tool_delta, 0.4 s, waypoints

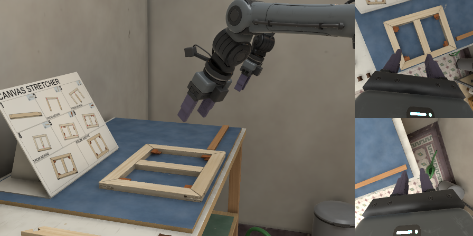R 265 278 1668, -38 90 19, 45 0 89, 32. L 44 236 1004, -38 83 39, 72 0 70, 63. Base. Camera 460, 0 24 97, 100 -1 0

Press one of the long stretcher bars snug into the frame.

R500500500500500500500 L494544540487489533500 B500500500
